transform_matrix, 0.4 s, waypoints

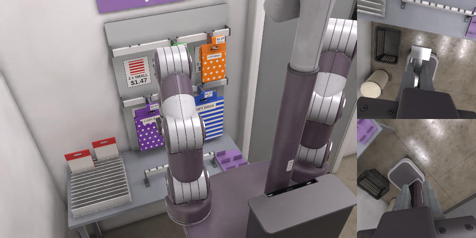R 244 -375 484, 0 -1 -100, -50 -87 1, 26. L 394 149 424, 14 0 -99, 0 -100 0, 12. Base. Camera -439 332 1184, 77 -20 -61, -30 -95 -6
right matrix: 0.867 -0.498 0.001 0.244 -0.498 -0.867 -0.007 -0.375 0.004 0.005 -1.000 0.484; gripper: 0.026
left matrix: 0.991 0.004 0.135 0.394 0.003 -1.000 0.001 0.149 0.135 -0.001 -0.991 0.424; gripper: 0.012
base: 0.000 0.000 0.000

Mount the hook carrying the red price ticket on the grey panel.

right matrix: 0.867 -0.498 0.002 0.243 -0.498 -0.867 -0.007 -0.375 0.005 0.006 -1.000 0.491
left matrix: 0.994 0.003 0.110 0.319 0.003 -1.000 0.003 0.154 0.110 -0.002 -0.994 0.548; gripper: 0.007
